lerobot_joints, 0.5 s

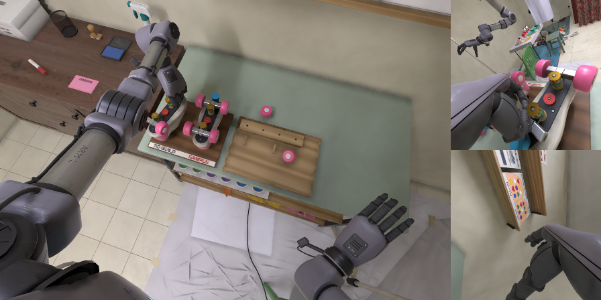R joints -26 0 136 123 21 -151, 444 -256 299, 75 -49 -44, 58 16 80, 96, tips 15 -12 123, 26 105 124, 5 106 125, -16 106 122, -40 102 103. L joints 50 25 34 43 -114 -133, 501 446 159, 0 -2 -100, 47 88 -1, 0, tips 15 -39 106, 21 -50 107, 5 -45 63, -12 -43 56, -28 -40 51. Torso joints 602. Base. Head 33 69. Camera 207 30 869, 30 20 -93, 54 -84 0
{"right_j1.pos": -26.4, "right_j2.pos": 0.4, "right_j3.pos": 136.0, "right_j4.pos": 123.4, "right_j5.pos": 20.9, "right_j6.pos": -151.0, "right_grip.pos": 100, "right_thumb_x.pos": 15.0, "right_thumb_y.pos": -12.0, "right_thumb_z.pos": 123.1, "right_index_x.pos": 25.9, "right_index_y.pos": 105.4, "right_index_z.pos": 124.4, "right_middle_x.pos": 5.0, "right_middle_y.pos": 106.2, "right_middle_z.pos": 125.3, "right_ring_x.pos": -16.1, "right_ring_y.pos": 106.2, "right_ring_z.pos": 121.7, "right_little_x.pos": -39.7, "right_little_y.pos": 102.0, "right_little_z.pos": 103.2, "left_j1.pos": 49.8, "left_j2.pos": 25.0, "left_j3.pos": 34.3, "left_j4.pos": 42.6, "left_j5.pos": -114.2, "left_j6.pos": -133.5, "left_grip.pos": 0, "left_thumb_x.pos": 14.6, "left_thumb_y.pos": -38.6, "left_thumb_z.pos": 105.8, "left_index_x.pos": 21.1, "left_index_y.pos": -49.6, "left_index_z.pos": 106.8, "left_middle_x.pos": 5.0, "left_middle_y.pos": -45.0, "left_middle_z.pos": 62.8, "left_ring_x.pos": -11.8, "left_ring_y.pos": -42.6, "left_ring_z.pos": 55.6, "left_little_x.pos": -27.7, "left_little_y.pos": -39.9, "left_little_z.pos": 51.1, "t1.pos": 601.6, "forward.pos": 0.0, "left.pos": 0.0, "turn_left.pos": 0.0, "pan.pos": 32.9, "tilt.pos": 68.8}

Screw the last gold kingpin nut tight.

{"right_j1.pos": -26.5, "right_j2.pos": 0.3, "right_j3.pos": 136.0, "right_j4.pos": 123.4, "right_j5.pos": 20.8, "right_j6.pos": -151.0, "right_grip.pos": 100, "right_thumb_x.pos": 15.0, "right_thumb_y.pos": -11.9, "right_thumb_z.pos": 123.1, "right_index_x.pos": 25.9, "right_index_y.pos": 105.4, "right_index_z.pos": 124.4, "right_middle_x.pos": 5.0, "right_middle_y.pos": 106.2, "right_middle_z.pos": 125.3, "right_ring_x.pos": -16.1, "right_ring_y.pos": 106.2, "right_ring_z.pos": 121.8, "right_little_x.pos": -39.7, "right_little_y.pos": 102.0, "right_little_z.pos": 103.2, "left_j1.pos": 49.2, "left_j2.pos": 25.3, "left_j3.pos": 35.1, "left_j4.pos": 43.1, "left_j5.pos": -114.1, "left_j6.pos": -132.3, "left_grip.pos": 3, "left_thumb_x.pos": 13.5, "left_thumb_y.pos": -31.4, "left_thumb_z.pos": 107.6, "left_index_x.pos": 21.4, "left_index_y.pos": -55.5, "left_index_z.pos": 108.3, "left_middle_x.pos": 5.0, "left_middle_y.pos": -44.3, "left_middle_z.pos": 63.4, "left_ring_x.pos": -11.6, "left_ring_y.pos": -42.0, "left_ring_z.pos": 56.1, "left_little_x.pos": -27.3, "left_little_y.pos": -39.5, "left_little_z.pos": 51.3, "t1.pos": 601.5, "forward.pos": 0.0, "left.pos": 0.0, "turn_left.pos": 0.0, "pan.pos": 32.8, "tilt.pos": 68.8}
